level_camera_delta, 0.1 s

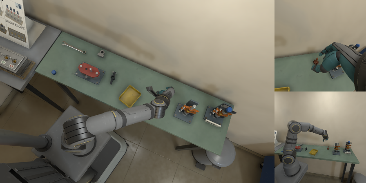R 188 891 309, -18 88 45, 92 -1 39, 25, tips 13 13 104, 12 66 105, 5 36 62. Base. Camera 1084, 6 95 32, 100 -6 0

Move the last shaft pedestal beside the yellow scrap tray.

R452520539499492501501t499500500i500500500m500500500 B500500500
